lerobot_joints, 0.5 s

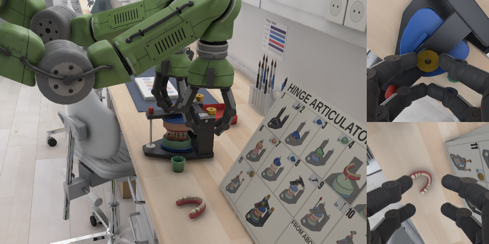R joints -4 -27 78 68 105 165 130, 441 -170 1032, 0 0 -100, 93 -36 0, 31, tips 18 -24 146, 18 23 147, -18 23 147, -18 -23 147. L joints -24 -29 80 57 127 139 -77, 424 46 988, 0 0 -100, 67 -74 0, 18, tips 18 17 146, 18 -17 147, -18 -6 142, -18 6 142. Torso joints 815. Base. Camera 150 -924 1396, 27 87 -41, 96 -28 4
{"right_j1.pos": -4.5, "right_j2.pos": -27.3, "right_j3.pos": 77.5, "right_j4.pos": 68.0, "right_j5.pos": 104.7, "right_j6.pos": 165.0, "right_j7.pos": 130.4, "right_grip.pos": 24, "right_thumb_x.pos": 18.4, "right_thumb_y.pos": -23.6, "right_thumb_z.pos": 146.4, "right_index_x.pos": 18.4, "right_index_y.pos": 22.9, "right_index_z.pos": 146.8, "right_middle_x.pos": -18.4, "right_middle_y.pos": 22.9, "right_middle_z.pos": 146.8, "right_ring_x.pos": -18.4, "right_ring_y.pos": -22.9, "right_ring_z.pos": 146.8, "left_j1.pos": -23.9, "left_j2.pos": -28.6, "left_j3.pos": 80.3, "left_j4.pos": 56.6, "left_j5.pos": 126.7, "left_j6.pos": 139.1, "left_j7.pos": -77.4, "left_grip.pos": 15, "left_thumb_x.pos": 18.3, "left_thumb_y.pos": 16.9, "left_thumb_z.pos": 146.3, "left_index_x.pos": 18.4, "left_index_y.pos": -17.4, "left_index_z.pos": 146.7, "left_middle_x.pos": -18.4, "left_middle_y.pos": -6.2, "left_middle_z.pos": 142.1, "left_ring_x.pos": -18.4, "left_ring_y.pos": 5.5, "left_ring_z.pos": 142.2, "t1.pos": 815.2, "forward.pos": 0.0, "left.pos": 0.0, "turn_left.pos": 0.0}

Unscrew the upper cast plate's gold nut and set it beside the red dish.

{"right_j1.pos": -4.5, "right_j2.pos": -27.4, "right_j3.pos": 77.6, "right_j4.pos": 68.0, "right_j5.pos": 104.7, "right_j6.pos": 165.0, "right_j7.pos": 130.4, "right_grip.pos": 24, "right_thumb_x.pos": 18.4, "right_thumb_y.pos": -23.8, "right_thumb_z.pos": 146.4, "right_index_x.pos": 18.4, "right_index_y.pos": 23.1, "right_index_z.pos": 146.7, "right_middle_x.pos": -18.4, "right_middle_y.pos": 23.1, "right_middle_z.pos": 146.7, "right_ring_x.pos": -18.4, "right_ring_y.pos": -23.1, "right_ring_z.pos": 146.7, "left_j1.pos": -23.4, "left_j2.pos": -17.9, "left_j3.pos": 66.3, "left_j4.pos": 64.2, "left_j5.pos": 119.9, "left_j6.pos": 148.2, "left_j7.pos": -19.9, "left_grip.pos": 3, "left_thumb_x.pos": 18.9, "left_thumb_y.pos": 2.0, "left_thumb_z.pos": 140.4, "left_index_x.pos": 18.4, "left_index_y.pos": 3.5, "left_index_z.pos": 138.0, "left_middle_x.pos": -18.4, "left_middle_y.pos": 1.5, "left_middle_z.pos": 138.4, "left_ring_x.pos": -18.4, "left_ring_y.pos": -2.1, "left_ring_z.pos": 138.2, "t1.pos": 815.3, "forward.pos": 0.1, "left.pos": 0.0, "turn_left.pos": 0.0}
